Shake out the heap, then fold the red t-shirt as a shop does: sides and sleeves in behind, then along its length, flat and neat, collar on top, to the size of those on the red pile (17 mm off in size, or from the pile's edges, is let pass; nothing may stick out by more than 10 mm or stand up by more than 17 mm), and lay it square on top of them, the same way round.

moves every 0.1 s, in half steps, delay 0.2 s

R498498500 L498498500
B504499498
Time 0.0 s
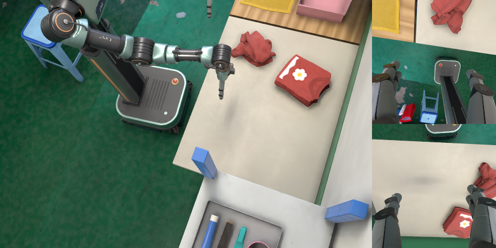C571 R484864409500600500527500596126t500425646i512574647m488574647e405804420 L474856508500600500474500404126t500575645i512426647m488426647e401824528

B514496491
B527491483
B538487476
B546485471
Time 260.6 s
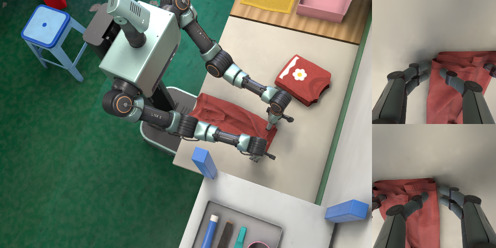C571 R518919342507599514450516415021t500480646i512518646m488518646e439864360 L535919374489599488450484415021t500520645i512481647m488482647e477861429

hold
hold
R498500502 L498500502
R498504502 L496504499
R497506504 L496506499
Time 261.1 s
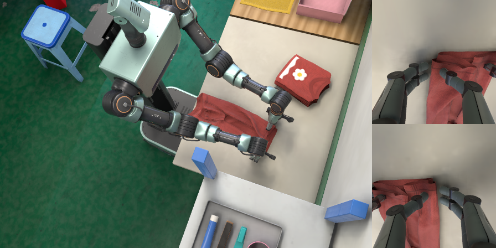C571 R518919341506599514450515415021t500480646i512518646m488518646e440863360 L535919374489599488450485415021t500520645i512481647m488482647e477861429

R497506504 L496506499
hold
R500506502t500501500i500501501
R499506504502498498500t500505499i500499500m500498500 L496506499497500504500t500496499i500502500m500503499
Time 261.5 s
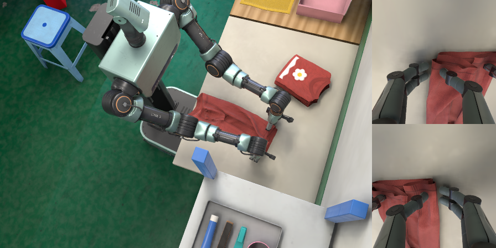C571 R518919341506599514450515415020t500480646i512518646m488518646e440863360 L535919374490599488450485415021t500520645i512482646m488482647e477860429

R499506504505498497500t500508497i500496499m500496499 Lt500492497i500505498m500506498
R499506504507500497500t500513495i500492498m500491498 L496506499497500504500t500486495i500510497m500510497
R499504504t500512495i500492498m500491497 L496504497495500503500t500481491i500514495m500515494
R499502504504500499500t500514494i500489497m500489496 L496500497495500503500t500482491i500514495m500515494
R499500506505500497500t500511495i500490497m500490496 L496498499495500503500t500488495m500511496
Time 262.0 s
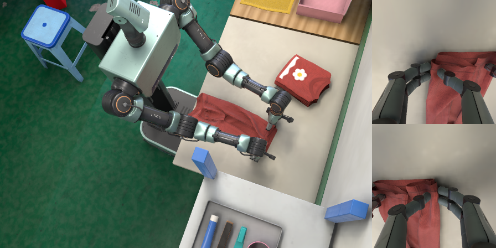C571 R519920342508598516451517415009t500488643i512514645m488514645e439864359 L535920374489598487451483415008t500512643i512487644m488487645e478860430

R499500504505500497500t500509497i500492498m500492498 L496500499495500503500t500492497i500507498m500508498
R499502504505500497500t500509496i500492497m500491497 L496502499496500501500
R499502504505500497500t500510496 L496504497496500501500t500493497i500507498
R499504504504500499500t500511495i500491497m500490496 L494506497495500503500t500492497i500508498m500508497
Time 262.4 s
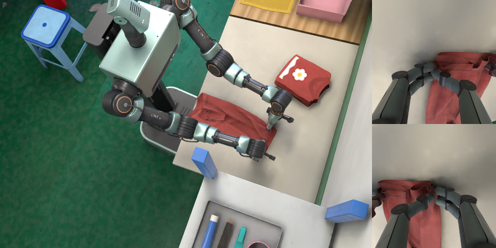C571 R519920342509598519451521415000t500493641i512509644m488509644e438864359 L534920373486598484451479415000t500505640i512493643m488493643e478861431

R499504504506500499500t500512494i500490496m500489496 L496506497495500503500
R499504504506500499500t500514493i500488495m500487495 L496506499495500503500t500488494i500510496m500511495
R499504504504500499500t500516491i500486494m500486494 L496506497495502503500t500487493i500511495m500512495
R501504504505500497500t500516491m500486494 L494504497495502503500t500486493i500512495m500513495
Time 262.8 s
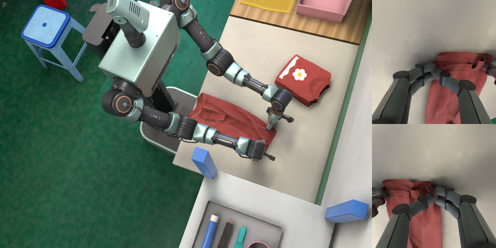C571 R519920343511597522451525416000t500494642i512509644m488509644e438864358 L534920372485597480452476416000t500505641i512494644m488494644e479861431

R499504504505500497500t500516491 Lt500485492i500513495m500513494
R499504504504500499500 L496504499497500504500m500513494
Rt500517491 L496506499t500484491m500514493
R499504504502500500500 Li500513494
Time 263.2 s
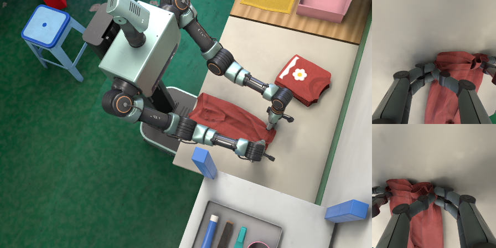C571 R519920344513596525452528417000t500494642i512508644m488507644e437865357 L534920372484596477451472417000t500505642i512494644m488494644e479861432

hold
Ri500486494
Rm500486493
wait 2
R498504502 L496504501498500500500
R498500502500498498500 L496500501496498499500
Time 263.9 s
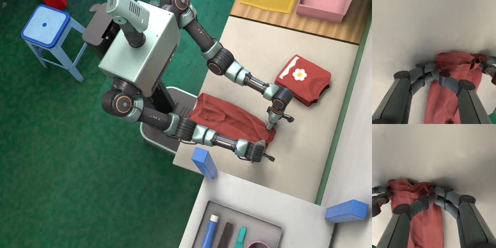C571 R520920344513596526452529417000t500495642i512508644m488508644e437865357 L534920372483596477452471417000t500505642i512494644m488494644e479861432

R496496499501498494500 L496496501494498499500
R496490499501498492500 L497490504490498498500
R494482499499498492500m500485493 L497482506488496498500
R494476499500496490500t500517490 L497478508487496496500
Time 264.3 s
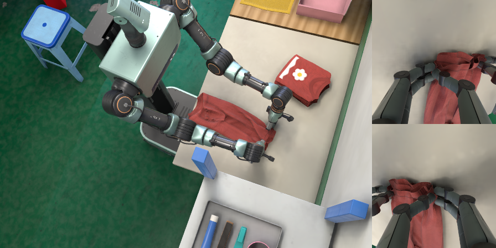C571 R519920344516595527454531417000t500495642i512508644m488508644e436866357 L534920372484595473453468418000t500504642i512494644m488494644e478863433

R494476501502496488500 L496474510483496495500
R492476499503496484500 L494474509481498493500
R488472500504498478500 L494472509479500491500
R484470501504498476500 L490470511477502490500i500514494
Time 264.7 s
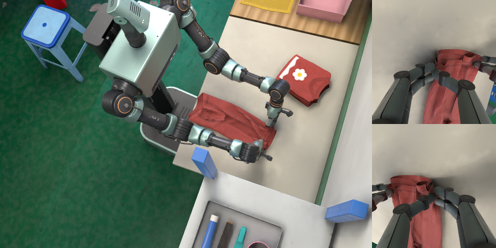C571 R519915343523593528458535416000t500495642i512508644m488507645e433869358 L533915373487592462454461421000t500504642i512494644m488494644e474868437

R483468503504498474500 L486468512477504490500
R481466503505496472500 L486468514476504488500
R479466505501496470500 L486468512474504484500
R481466505499494467500 L484466512475504480500
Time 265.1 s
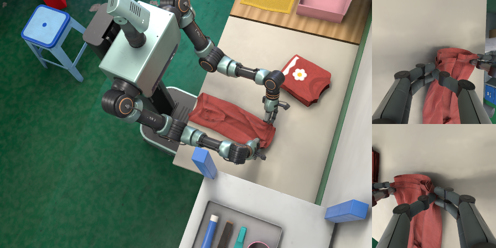C571 R516909344539587531467544417000t500495642i512508644m488507644e425875360 L532909375493585447449452429000t500504642i512494644m488494644e468874443

R480466509497494467500 L482466513475506480500
R478466509497494467500 L480468513473506477500
R478468511497494467500 L480468513473506477500
R476470510496494465500 L478468513473506477500
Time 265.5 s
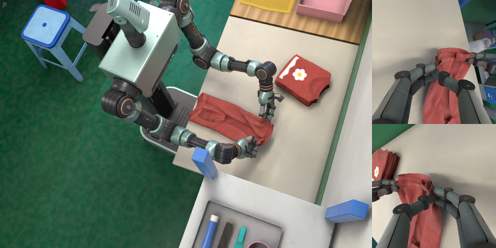C571 R512902345557576531481549415000t500495642i512508644m488507644e414881361 L529902377502574433439447440000t500504642i512495644m488494644e460880451

R476472510496494465500 L478470513476508476500
R478474511493494466500 L478474511478506476500
R478476509491494468500 L480478511480506474500
R478478509491494470500 L480480513480506474500
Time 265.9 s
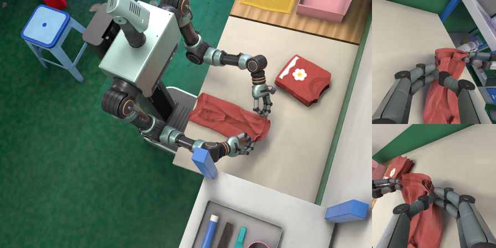C571 R508895347573561532498548412000t500495642i512508644m488507644e401885364 L524895379510559420428449454000t500504642i512495644m488494644e451885459

R478480511491494470500 L480480513480506474500
R478482511489494468500 L480480511480504472500t500484491
R478484511489496468500 L480482511482504473500
R478484509489496470500 L480484511482506473500
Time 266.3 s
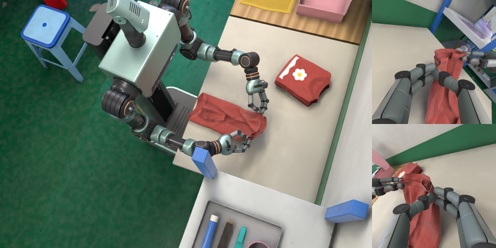C571 R504890349583546531512540409000t500495642i512508644m488507644e389887366 L520890382517543411417458464000t500504642i512495644m488494644e443887467

R480486509490496474500 L482488511484506475500m500515493
R485490508492496476500 L484490510485504479500
R489494506493496483500 L487492506488502486500
R491496503496498489500 L491496505493502491500
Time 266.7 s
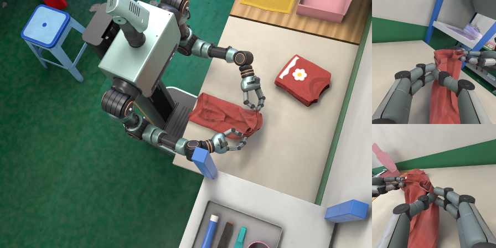C571 R500887351590530531522529407000t500495642i512508644m488507644e379887368 L517887384520529406409470471000t500504642i512495644m488494645e436887474

Lt500483491
R498500502500500498500
Li500514493
Lt500483490m500516492
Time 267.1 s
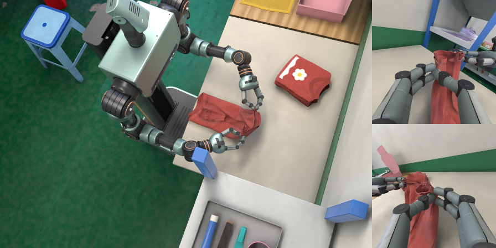C571 R499886351592524531525525406000t500495642i512507644m488507644e375887368 L515887384520523405407474474000t500504642i512495644m488494645e434887476

hold
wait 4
B496500500
B486500500
L496496501 B471500500
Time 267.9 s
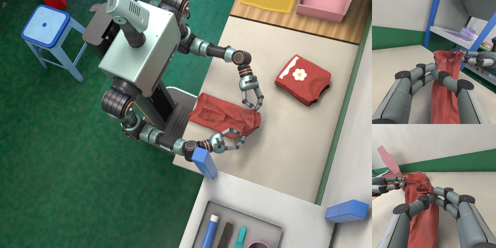C571 R499887352592524531525525406000t500495642i512507644m488507644e375887368 L515887384520523405407474474000t500504642i512495644m488494645e434887476

B457500500
B447500501
B442501501
B440501500
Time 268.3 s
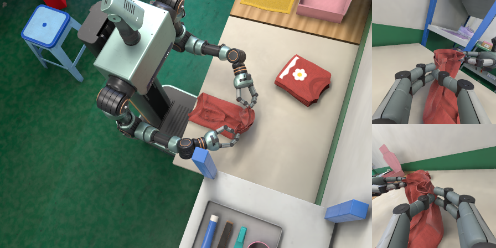C571 R490887356592524531525525406000t500495642i512507644m488507644e365887373 L507887389520524405407474474000t500504642i512495644m488494645e424887481

R504500499 B445501500
B456500501
B469500501
B482500500
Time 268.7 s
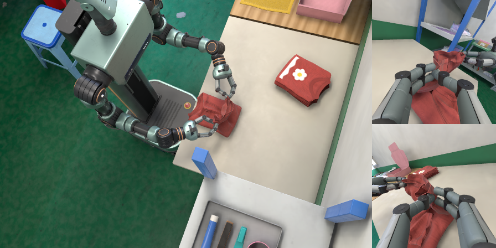C571 R467886369592524531525524406000t500495642i512507644m488507644e344887385 L483886402521523405407474474000t500504642i512495644m488494645e402887493

hold
hold
hold
hold
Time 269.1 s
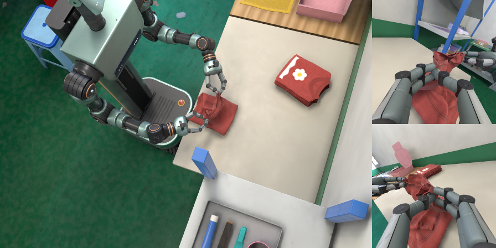C571 R459886373592524531525524406000t500495642i512507644m488507644e336887389 L475886406521523405407474473000t500504642i512495644m488494645e394887497

hold
hold
hold
hold
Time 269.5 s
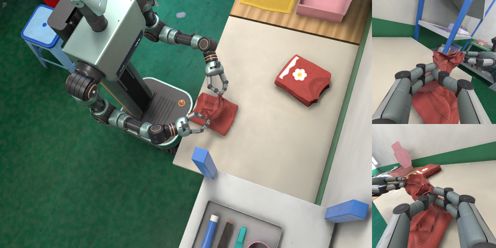C571 R460887372592524531525525406000t500495642i512507644m488507644e336887389 L476886405521523405407474473000t500504642i512495644m488494645e395887497

hold
hold
hold
R496498501498498498500 L496498501498502498500
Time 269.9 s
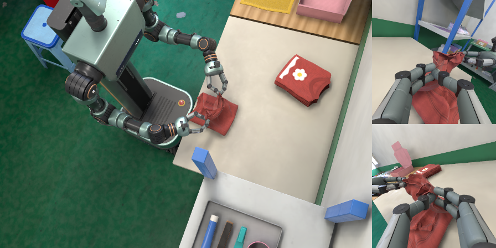C571 R460887372592524531525525406000t500495642i512507644m488507644e336887389 L476887405521523405407474473000t500504642i512495644m488494645e394887497

R496500501497494493500 L495500503497504493500
R494502501496488489500 L495502505494508489500
R491502503494484485500 L493504505492514485500
R489504502491480480500 L491506505491518482500
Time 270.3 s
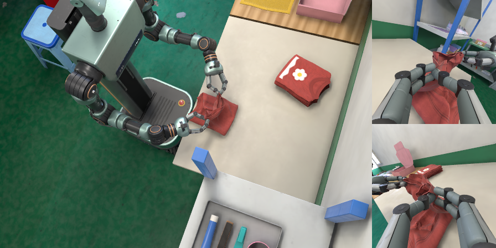C571 R459887373592522534529523407000t500495642i512507644m488507644e335887388 L476887406519521404406477476000t500504642i512495644m488494645e395887498

R489506502489476478500 L491506507487520480500
R489506502490476476500 L491506507487520478500
R489506504490476476500 L491506507488520476500
R487508504490476476500 L489506506488520476500
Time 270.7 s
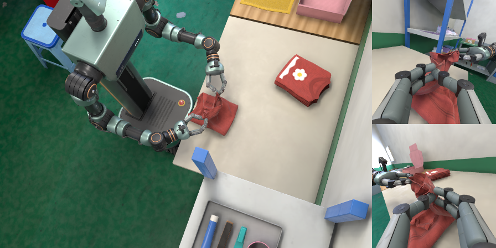C571 R457888373588512547546511412000t500495642i512507644m488507644e334886381 L474888407509512401401488490000t500504642i512495644m488494645e398887502

R489508502490476476500 L491506507487520478500
R489508502488476476500 L491508507487520478500
R489508504487474478500 L491510507487520478500
R489508504489474478500 L491508507487520478500
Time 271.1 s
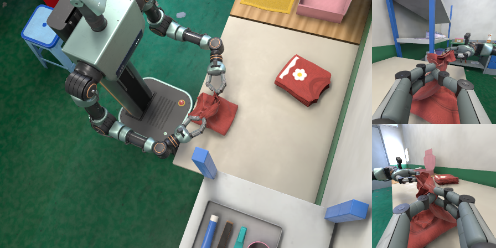C571 R455890374579501561561495421000t500495642i512507644m488507644e337886375 L472889408495502400400505505000t500503642i512495644m488494645e403886503

R489508502489476478500 L491508507487520478500
R489508502485476477500 L491508507490522474500
R489508504482478477500 L491508507495522471500
R489510504477478478500 L491508507499520469500
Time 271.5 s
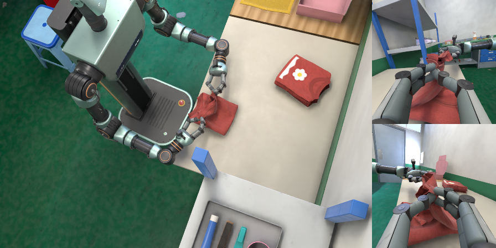C571 R453892375566495575572478434000t500495642i512507644m488507644e344885370 L470892409480494402404523518000t500503642i512495644m488494645e410886502

R489510506475478480500 L489510506499522467500
R491508505475480480500 L489510506499522467500
R491510505475480480500 L491510507499520467500i500514493
R489512504475478480500 L491510507499520467500
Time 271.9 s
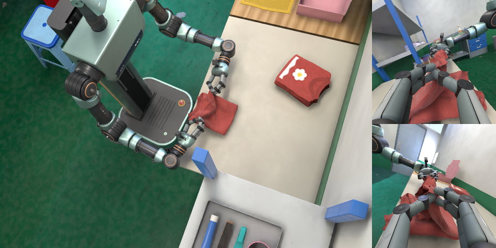C571 R451894376553499585576456452000t500495642i512507644m488507644e351884367 L468894410464499407416544532000t500503642i512496644m488494645e416885499

R489512506475478480500 L491510505499520467500
R491510507475480480500 L489512504499522467500
R491510507475480480500 L489512504499522467500
R489510504475480480500 L489512504501520468500
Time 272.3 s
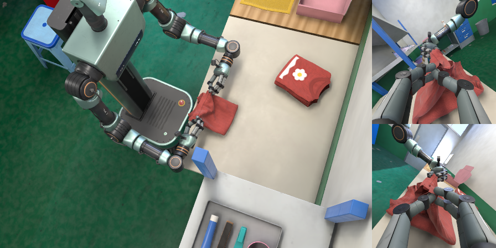C571 R448897377540508591574438474000t500495642i512507644m488507644e357882365 L466897412451508413435562543000t500503642i512496644m488494645e422883496

R489512504473480479500 L489512506501518468500
R489510506473484481500 L489510506503514468500
R489510506472490483500 L489510506504512466500
R489512506472492485500 L489510506505510466500
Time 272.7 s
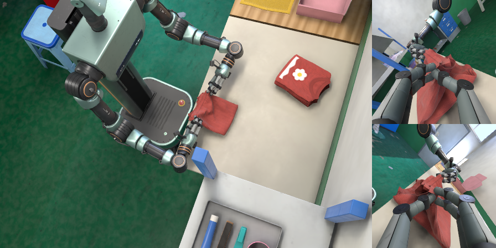C571 R446900378529521593565424497000t500495642i512507644m488507644e361881364 L464900413443521421458575550000t500503642i512496645m488494645e425882493

R489512506472490485500 L489510504505510468500
R489510506472490483500 L489512504505510468500
R489512506472490483500 L489512506505510468500
R489512506470490485500 L489512506505510468500
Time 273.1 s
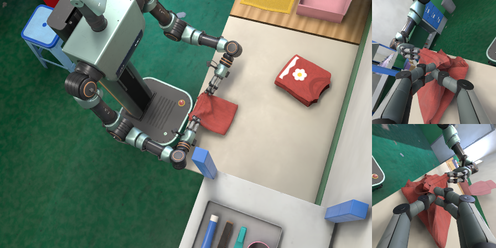C571 R444903379525537589556419518000t500495642i512507644m488507644e360882366 L462903414444537426481581555000t500503642i512496645m488494645e423883492

R491512507470492485500 L489512504505508468500
R491512507474494486500 L489512504505506470500
R491512505476494486500 L489512504505506472500
R491512505476496486500 L491514503505504472500
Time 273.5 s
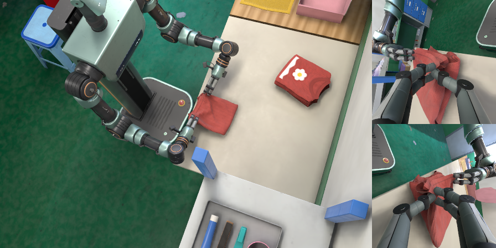C571 R442907380525553581545419539000t500495642i512507644m488507644e358883369 L460907415450552431504581559000t500503642i512496645m488494645e419884491

R491514505478498488500 L491514503504502474500
R493512505479498491500 L491512503504502476500
R495508505483498491500 L491508503505502481500
R495506505487498494500 L493506503504502487500
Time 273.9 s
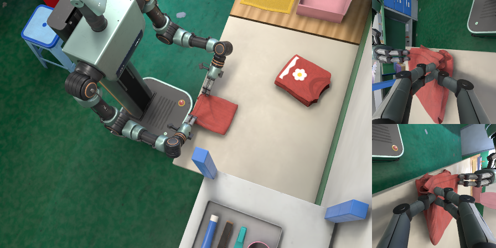C571 R441910381528564572537424553000t500495642i512507644m488507644e354885374 L458910416460563434521577561000t500503642i512496645m488494645e413886491

R496504501492500497500 L496504501501500492500
R498500502496500497500
hold
L500498502
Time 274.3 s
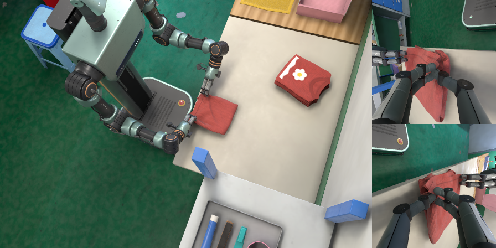C571 R440912381530568566533427560000t500495642i512507644m488507644e353886378 L458912416465568436528573562000t500503642i512496645m488494645e408886490

hold
hold
R500500502 L498500500500500498500
R500502502496500499500 L498502502503500496500
R500504502492500501500 L500504502505500495500
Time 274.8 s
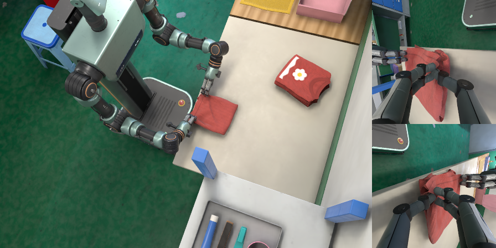C571 R440912381531568566533427560000t500495642i512507644m488507644e352886378 L458912416465568436528573562000t500503642i512496645m488494645e408886490

R501506504490498500500t500515492i500488495m500487495 L501506504507500493500
R501506504490498500500t500512494i500490496m500490496 L499504504508500491500t500489494i500510495m500512495
R500502502490500500500t500511495i500491497m500491497 L499502504507500493500t500501500i500500499m500502499
Rt500507497i500494498m500494498 Lt500509503i500494501m500495501
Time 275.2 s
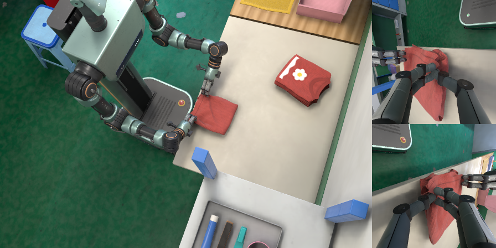C571 R441913382530571563533430564000t500495642i512507644m488507644e353886380 L458913416468571438530570565000t500503642i512496645m488494645e407886488

Rt500499500i500500501m500499500 L500498500500500498500t500510504i500493502m500494501
Rt500493502i500504501m500504501 Lt500510503i500494501m500494501
Rt500490502i500506501m500506501 Li500495501m500495501
Rt500490503i500506501m500507501 L498498502t500503500
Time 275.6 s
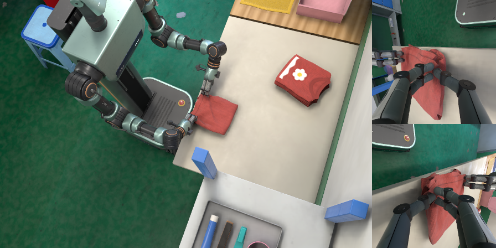C571 R441914382530574560533433567000t500494643i512508645m488508645e354886382 L458914417470574440533567567002t500509644i512491646m488491646e406886487

R498498500i500505501m500506501 L497498504t500502500i500497500m500497500
R496496497t500497500m500503500 L499498504
R497494495i500502500 L501496504
R495490491498500502500 L505490509502500498500t500501500
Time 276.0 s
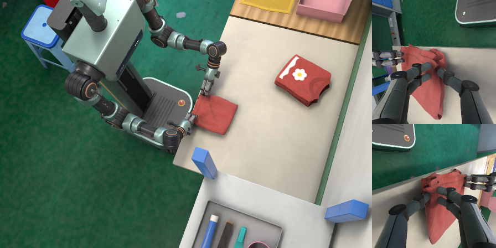C571 R441914382530574560533433567013t500484646i512514647m488514647e354886382 L458914417470574440533567567012t500515646i512486647m488486647e406886487

R496486485496500501500m500501500 L506484513505500497500i500499500m500499500
R496482485495500503500 L508482513505500497500
R498480489495500503500 L509480510504500499500
R501478494494500501500 L510478504504500499500
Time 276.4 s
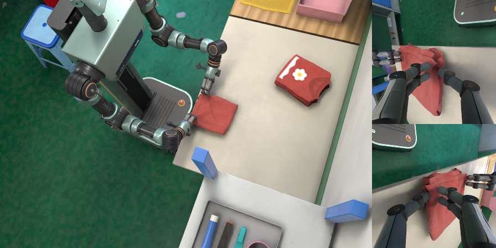C571 R440912379529575559533434568015t500483645i512515647m488515646e354886380 L459912419471576441533566568015t500517646i512485647m488485647e407886488

R504480499494500501500 L511480498507500497500
R510480500495500503500 L509480493507500497500
R514480500495500503500m500499500 L508480491505500497500
R514482502496500501500 L506482489504500499500m500501500
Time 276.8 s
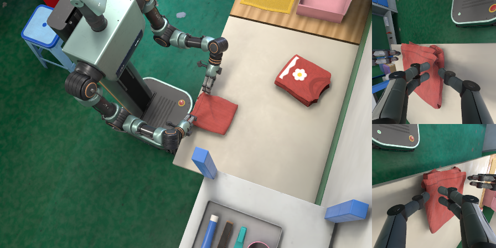C571 R441908378528578556534438570016t500483645i512516647m488516647e356885379 L462908419473578444534562570016t500517646i512484647m488484647e410886487

R513484504496498501500 L504484488504500499500t500499500i500501500
R510486502t500503499i500497499m500498499 L502486488
R506492501498500502500t500499500i500499500m500500501 L501492492
Rt500502499i500498499m500498499
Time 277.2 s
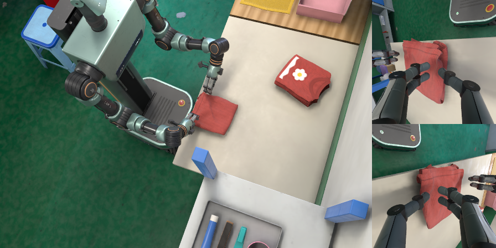C571 R444905378526580554535440572015t500483645i512516647m488515647e362885381 L463905417474580447535559572015t500517646i512484647m488484647e412885481

R500496502t500505499i500496499m500496499
Rt500500501i500501501m500501500 L498498502
Ri500502501m500502501
Rm500502501 L498498500
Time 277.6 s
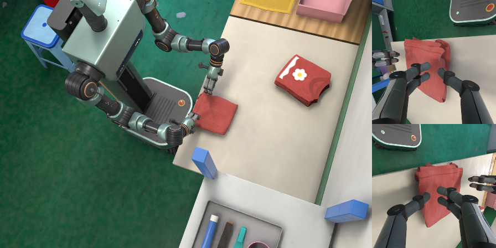C571 R445904378525581553536441573011t500485644i512513646m488513646e364884382 L464904416474581447535559573014t500516646i512485647m488485647e412884480

R502500502 L497500493
R503502505 L494502485498500500500
R507504509 L492504472494500501500
R510506514 L490508462491500505500
